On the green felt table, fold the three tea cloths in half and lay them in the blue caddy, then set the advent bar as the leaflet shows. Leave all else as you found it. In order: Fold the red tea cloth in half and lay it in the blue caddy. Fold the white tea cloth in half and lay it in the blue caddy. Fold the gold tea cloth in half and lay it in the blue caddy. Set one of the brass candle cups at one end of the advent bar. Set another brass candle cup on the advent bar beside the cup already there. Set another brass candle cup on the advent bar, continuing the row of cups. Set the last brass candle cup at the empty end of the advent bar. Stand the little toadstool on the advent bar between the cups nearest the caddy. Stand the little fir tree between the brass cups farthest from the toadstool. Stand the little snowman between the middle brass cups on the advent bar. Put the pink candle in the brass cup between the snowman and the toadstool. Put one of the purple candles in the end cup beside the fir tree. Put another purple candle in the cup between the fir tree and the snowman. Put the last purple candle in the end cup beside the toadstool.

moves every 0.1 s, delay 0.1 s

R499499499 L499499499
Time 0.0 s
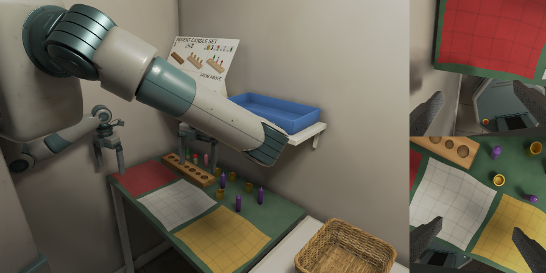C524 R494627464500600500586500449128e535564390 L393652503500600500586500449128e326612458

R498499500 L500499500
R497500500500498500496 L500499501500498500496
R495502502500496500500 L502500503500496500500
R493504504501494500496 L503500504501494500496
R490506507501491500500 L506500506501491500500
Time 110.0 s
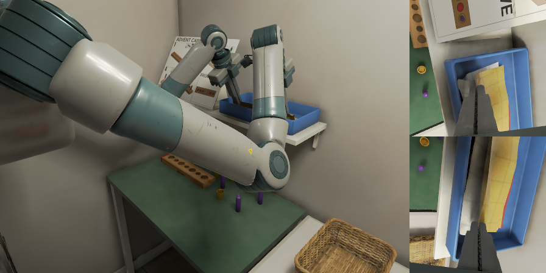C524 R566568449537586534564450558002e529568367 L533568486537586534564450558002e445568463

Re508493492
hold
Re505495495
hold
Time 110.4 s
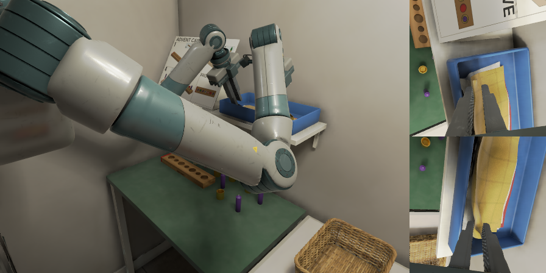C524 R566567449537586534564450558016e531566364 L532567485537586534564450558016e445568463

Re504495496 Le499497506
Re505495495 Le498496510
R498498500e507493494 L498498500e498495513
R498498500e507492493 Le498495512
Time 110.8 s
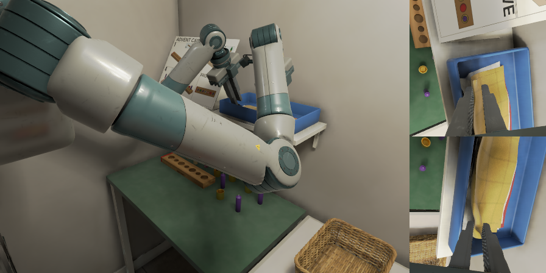C524 R565567449537586534564450558016e532565363 L532567485537586534564450558016e445567464

R498496500501500499500e507493492 L498496499501500499500e497496512
R497493498503500498500e507493489 L497493499502500497500e496498511
R496490497504500496500e507494487 L496490498504500496500e495501508
R495487497505500494500e507495485 L495487497505500494500e495503505
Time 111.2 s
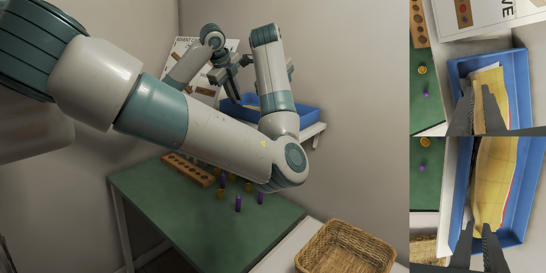C524 R565567449538586535563449558016e534562360 L532567485538586535563448558016e444566468

R495486497506500494500e507494485 L495486496505500494500
R495485497506500494500e506494485 L495486497505500494500
R495484497506499494500 L495485497505500494500
R495484498505499494500 L495484497506500494500
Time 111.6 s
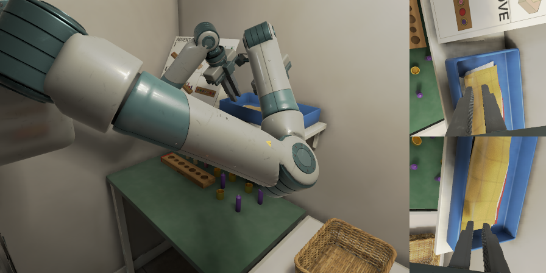C524 R564563448544581540560441554016e537560354 L531563484543581540559441555016e442568470

R495483498505500494500 L495483497506500494500
R495482497505500495500 L496483498505500495500
R496485498505500496500 L496485498504500496500
R497488498504500497500 L497488499503500497500
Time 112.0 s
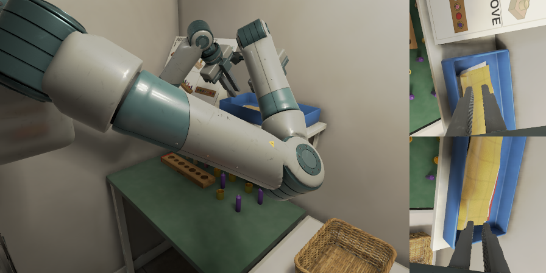C524 R563557447549575544555434551016e537560352 L530557483549575545555434551016e441569470

L497492499502500498500
R498496500 L498496500
R498498500500500499500
hold
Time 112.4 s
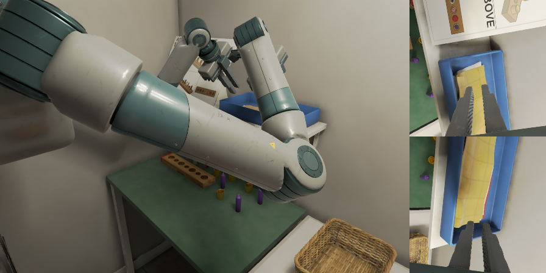C524 R563555446551572547554431548016e537560350 L529555483551572547553431549016e441568470

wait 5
L497499500
hold
hold
hold
R494498497502500498503 L495499497502500498503
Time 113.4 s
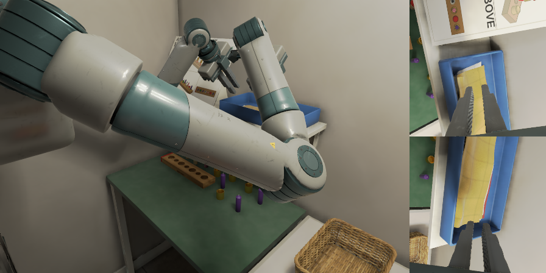C524 R563555446551572547553431549016e537560350 L529555483551572547553431549016e441569470

R489498493504500496508 L490499493505501496508
R480500486508500492500 L481500487509502493500e481519505
R473501480510500489508 L473501482513503491507e473525507
R467505477510500489500 L467505479514504492500e469527508
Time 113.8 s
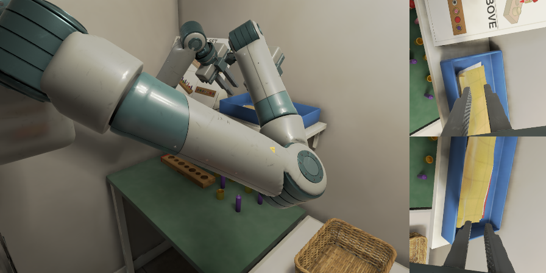C524 R561555445554568550550427546024e536562347 L527555481554568549551427545024e438572471

R466509478508500492508 L465510478514505496508
R468518481505500495500 L467517480511506500500
R470526484502500498508 L469525483509507504509
R472535487 L472534486508507507500e469520507
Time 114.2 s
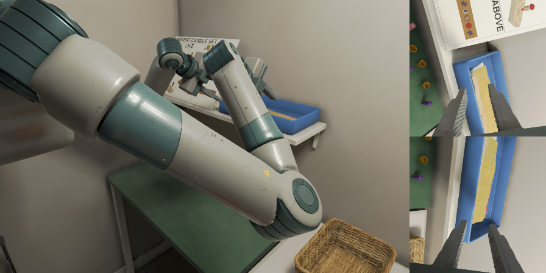C524 R550558437561557556542418538040e532570337 L516558474561556556548418531039e428580473

R474540489500500500508 L473541487509508509507e466519509
R477545492499500501500 L476546489509508509500e464518510
R480545494 L479547492509508509503e464517509
R485538497 L484540495507507508500e471513508
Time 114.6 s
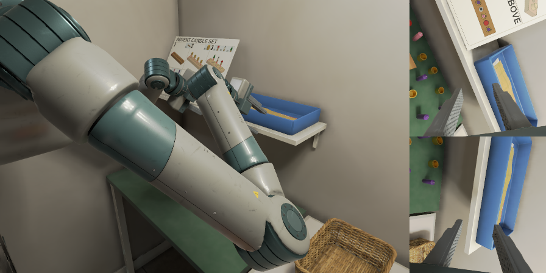C524 R542570434561556556542417538056e525578329 L508570470561555557556419517055e417587476

R490528499 L490529498505505506500
R495516500 L494516499
R498507500499500500503 L497507500
R498502500 L498501499500501500500
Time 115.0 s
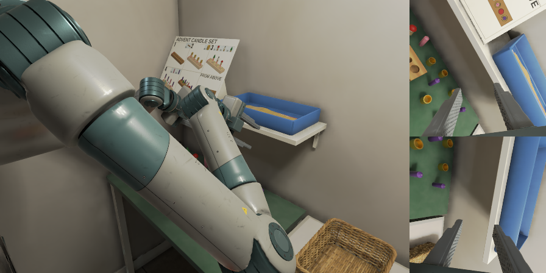C524 R538581433561557556542418538056e519583325 L504582469561555557563423508058e410591478

hold
L498499500
hold
hold
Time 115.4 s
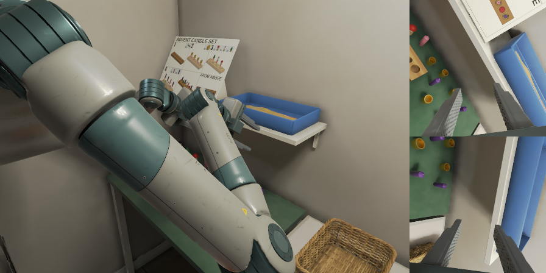C524 R538582433561557555542418539059e519583325 L504582469561555556563423507058e409591478

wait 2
R498501500500500501500
R497504499499499502500e495504499
R495511499498499503500e490509499
R492517497496498505500e484515499
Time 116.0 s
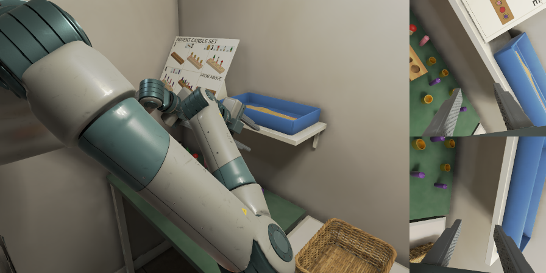C524 R538583433560558555543419539059e519583325 L504582469561555556563423507058e409591478

R489525496495497507500e478520499
R485532494493496509500e471524499
R482539492492496511500e465528498
R479545488492495513500e458530496
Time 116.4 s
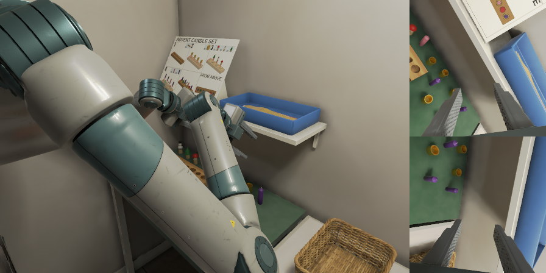C524 R535590432554565554547424545059e512589324 L504582469561555556563423507058e409591478

R476550484492495514500e452532493
R473554480492494516500e445532491
R469557475492494517500e440531490
R466558471493493519500e436528488
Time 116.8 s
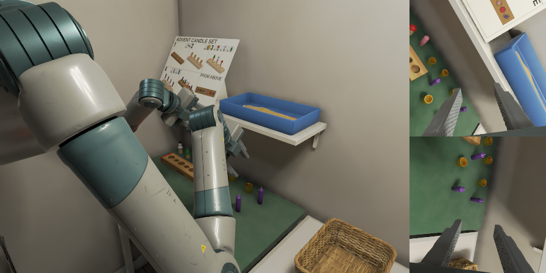C524 R528606428539577550556437554059e497599322 L504582469561555556563423507058e409591478

R462559467494494520500e433525487
R460557463495494520500e431520486
R458555460496495519500e430516485
R457551457497496518500e432511484
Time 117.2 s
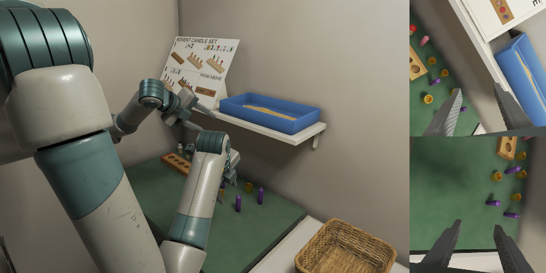C524 R516626418516587547564454562059e475608318 L504582469561555556563423507058e409591478

R457546457498497517500e435507485
R459541457499498516500e439504486
R462536460500498514500e445501487
R465530463500499512500e452498488
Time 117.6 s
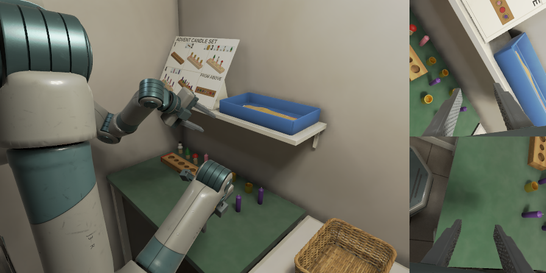C524 R502642404496589546569469566059e453611313 L503582469561555556563423507058e409591478

R469524468501499510500e460497490
R475518473500500508500e468497493
R481512480500500506500e477497495
R488507488e487498498
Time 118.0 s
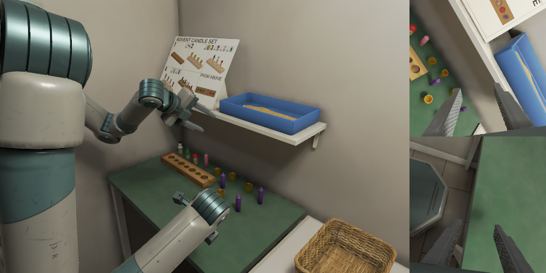C524 R492651393484587547571477566059e438610309 L503582469561555556563423507058e409591478

hold
hold
hold
hold
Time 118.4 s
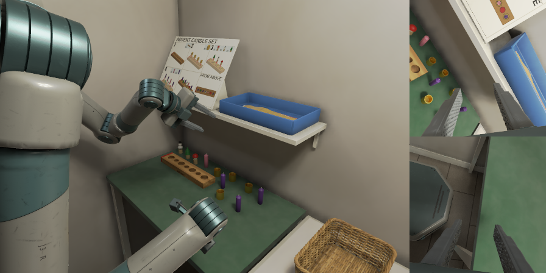C524 R489653390482586547572479566059e434610308 L504582469561555556563423507058e409591478

L499500499
L499503499501501502500
L500509498502503504500e497506493
L500517497503506507500e493511488
L500525495504508510500e488517481
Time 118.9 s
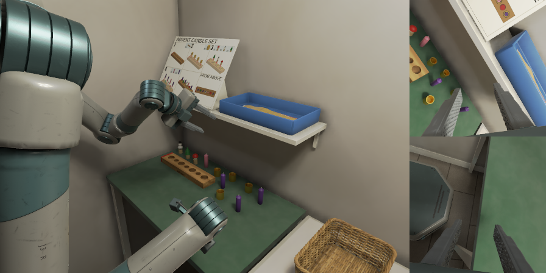C524 R489653390482587547572479566059e434610308 L504584469561556556565425505058e409591478

L500532494506510512500e485520476
L499540492507512515500e482522471
L498548491508515517500e478525466
L495554490509517519500e475525462
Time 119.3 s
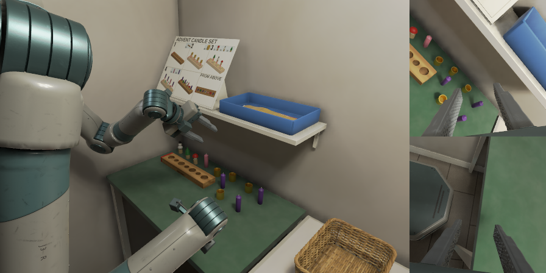C524 R489653390482587547572479566059e434610308 L504595467559561553575435492058e404597470

L492559488510519520500e472526458
L488563486510520521500e470524456
L485566485510521521500e469522454
L481567484509521521500e468520453
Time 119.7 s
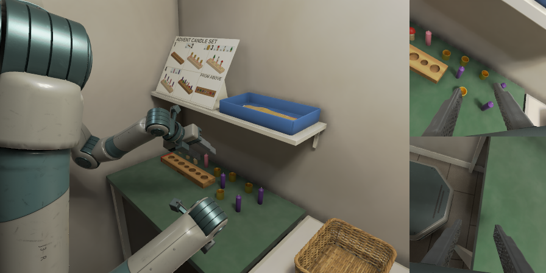C524 R489653390482587547572479566059e434610308 L502615463554569548584456468058e395606457

L478566482509521521500e469517454
L476563481508521520500e470514456
L475559481508520518500e471510459
L475553480506519516500e474508462
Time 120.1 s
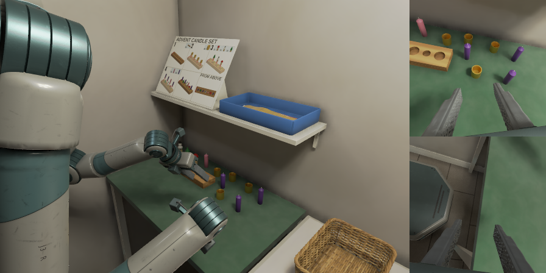C524 R489653390482587547572479566059e434610309 L495637458548576543581481444058e384612443

L476546482505516514500e477505467
L479538485504514511500e481504473
L483528488503510508500e486502480
L488519492502507506500e491501487
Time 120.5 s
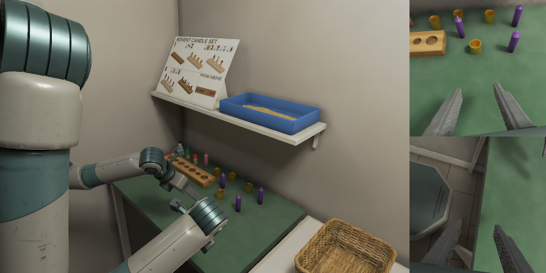C524 R489653390482587547572479566059e434610309 L488653452544581540571496429058e376614431

L493509495
hold
hold
hold
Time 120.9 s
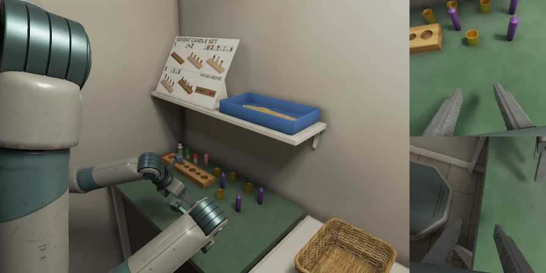C524 R489653390482587547572479566059e434610309 L486656450542582539568500426058e373614428

hold
B506500500
B519500500
B534500499
B546500499
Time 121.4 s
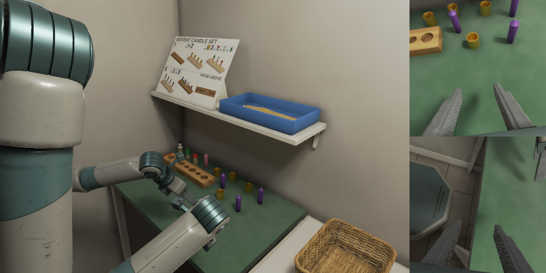C524 R491653392482586547572479566059e437610311 L488655453543582539568500426058e376614430

B554500499
B555500500
B551500499
B541500499
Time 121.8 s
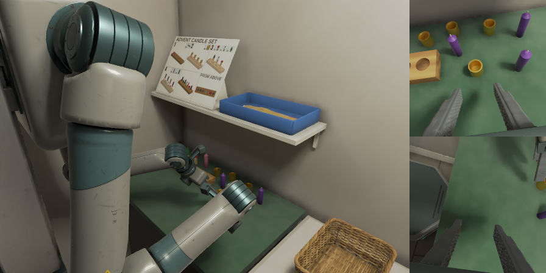C524 R510654409482587547572480566059e452610325 L507657469542582539568500426058e392614445

B528500500
B512500500
hold
L497498498
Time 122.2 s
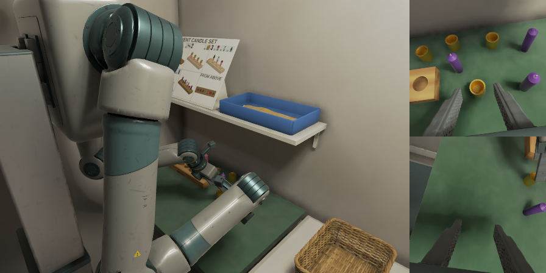C524 R517653415482587547572480566059e461610333 L514656475542582539567500426058e401614453

hold
hold
hold
hold
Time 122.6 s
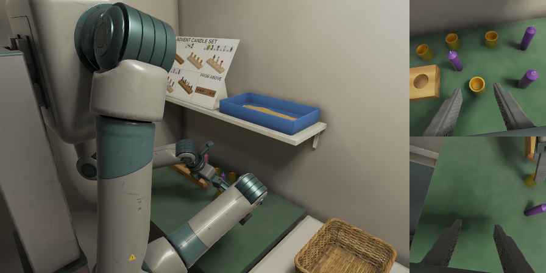C524 R516653414482586547572479566059e461610333 L513656475542582539567500426058e401614453

hold
hold
hold
hold
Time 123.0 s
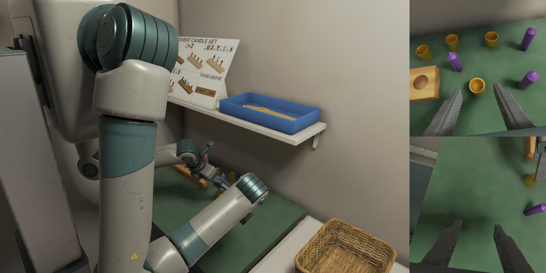C524 R516653414482586547572479566059e461610333 L513656475542582539567500426058e401614453

hold
hold
L500502501
L501505502
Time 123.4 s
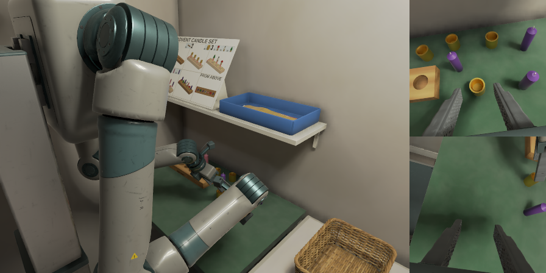C524 R517653414482587547572479566059e461610333 L513656475542582539567500426058e401614453

L504510505
L506514507
L507517509
L508519510
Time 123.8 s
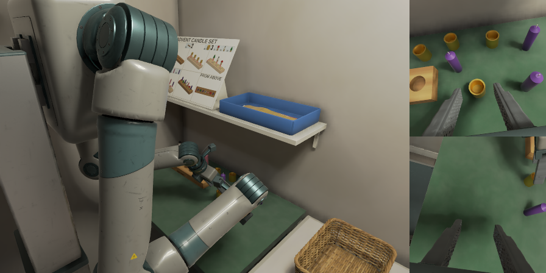C524 R516653414482587547572479566059e461610333 L515660476542582539567500426058e402614454

L508519510
L507518509
L506515507
L504511505
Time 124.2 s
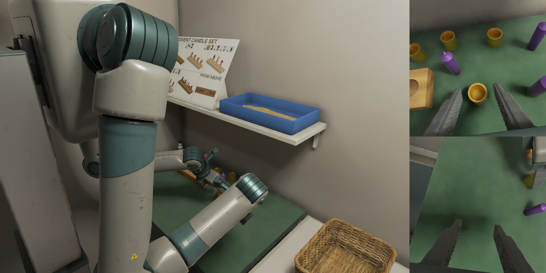C524 R516653414482587547572479566059e461610333 L518666480542582539567500426058e404614455

hold
L500502502
hold
hold
L499499500
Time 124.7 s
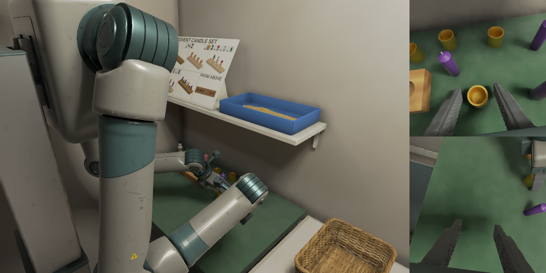C524 R516653414482587547572479566059e461610333 L519669481542582539567500426058e406614456

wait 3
L500499500
hold
hold
L499499500500500500460
L499499500500500500460
L499499500500500500460
L499499500500500500490
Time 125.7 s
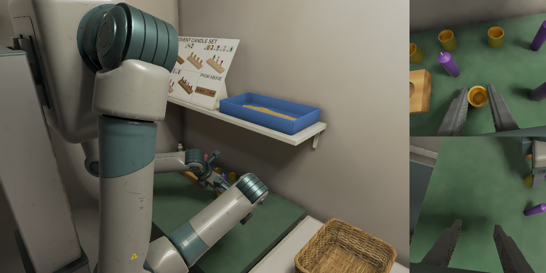C524 R516653414482587547572479566059e461610333 L519669481542582539567500426033e406614456

L499499500500500500490
L499499500500500500490
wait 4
L499497500
L499494500
L498489500500500499500
L498484500
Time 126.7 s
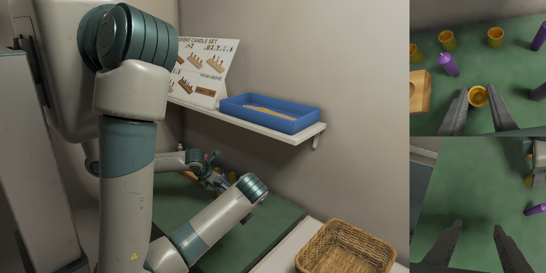C524 R516653414482587547572479566059e461610333 L519668481542582539567500426033e406614456

L497479501
L497475502e500500505
L494475506500499500500
L491477510500498500500
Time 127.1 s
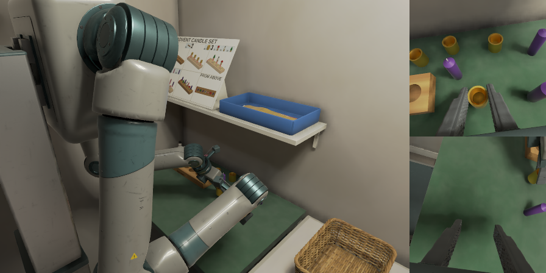C524 R516653414482586547572479566059e461610333 L519662481543582539567500426033e405614456

L483479520500496499500
L475481529500494499500
L468485539500492500500
L465489543500490500500e480500516
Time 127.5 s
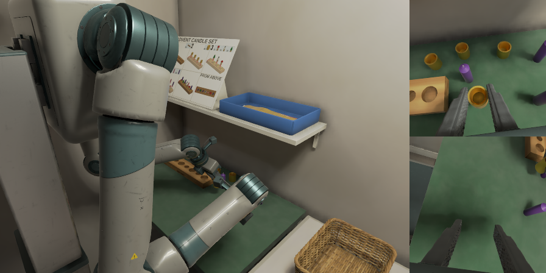C524 R516653414482586547572479566059e461610333 L515655486542582540570499429033e403614459

L465493544500490500500
L465497542500490500500
L466498540501490500500
L466499539501489500500
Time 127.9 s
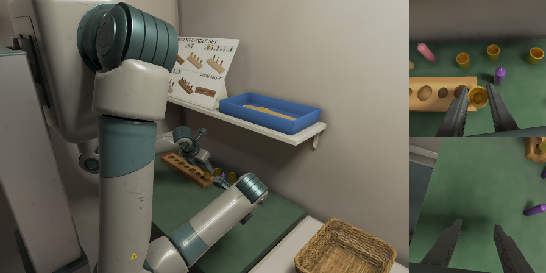C524 R516653414482587547572479566059e461610333 L504653501537582544577499437033e396614464

L465499540501489500500
L465500540500489500500e483498513
L465500540500489500500e484498514
L465500540500489500500e485497514
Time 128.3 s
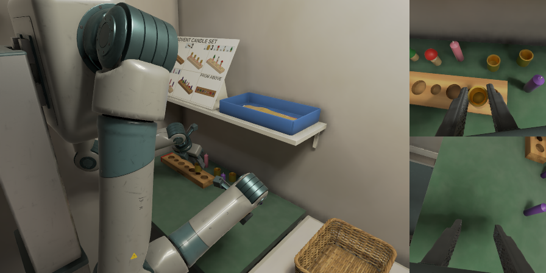C524 R516653414482586547572479566059e461610333 L493653514531582548584499446033e390614467

L465500540500489500500e486497512
L465500540500488500500e486497511
L465500539501489500500
L465500539501489501500
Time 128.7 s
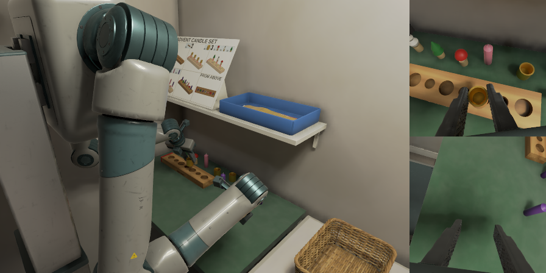C524 R516653415482587547572479566059e461610333 L482653528525582551591499458033e384613472

L466500538500490501500
L467500538500491500500
L467501537500492500500
L468501536501493500500e484494516
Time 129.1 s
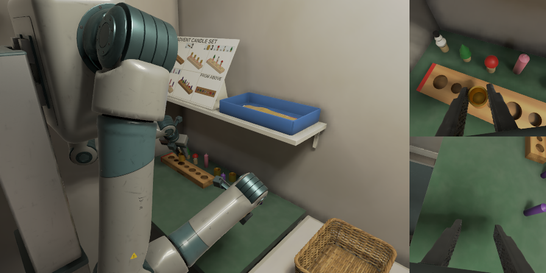C524 R516653414482587547572479566059e461610333 L471654541518582554595500469033e380612475

L470503533501494500500
L474505530500495500500
L478509525500496500500
L481511521
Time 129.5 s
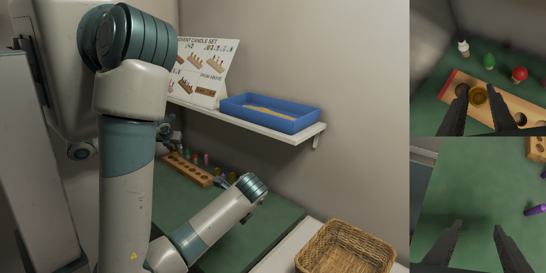C524 R516653415482587547572479566059e461610333 L462655553514582556597500476033e375610480

L485511516500498500500
L488510513
L491507509
L494504506
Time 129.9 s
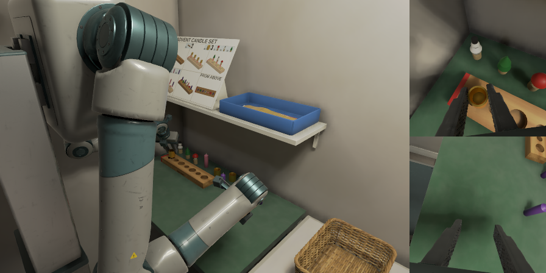C524 R516653415482587547572479566059e461610333 L457659560513582556598499478033e373609482

hold
L498500500
hold
hold
hold
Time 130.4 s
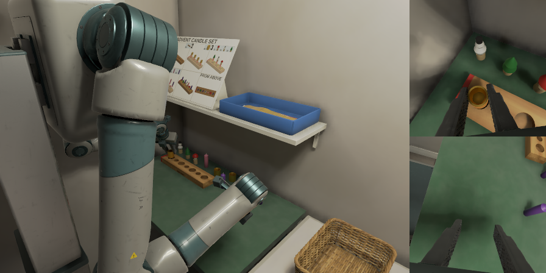C524 R516653415482587547572479566059e461610333 L455660561513582556598499478033e372608483

L500499499
hold
L501500500
hold
L501500500
L501501499
L500503499
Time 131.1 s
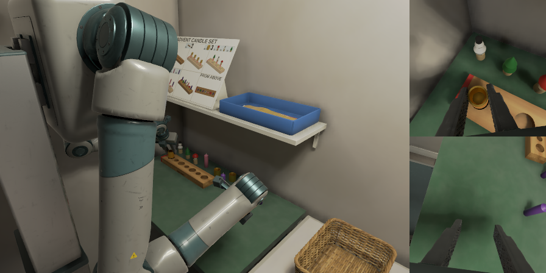C524 R516653415482587547572479566059e461610333 L455660562513582556598500478033e372608483

L500504499
L499504499
L499504499
L499504499
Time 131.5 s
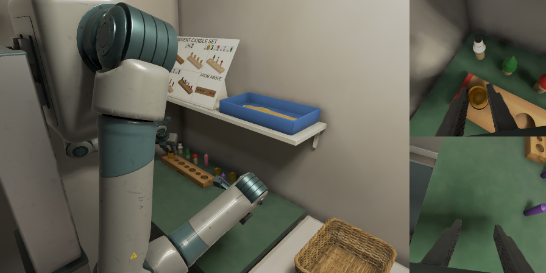C524 R516653415482587547572479566059e461610333 L456662562513582556598499478033e373609483

L500504499
L500504499
L500504499
L499504500
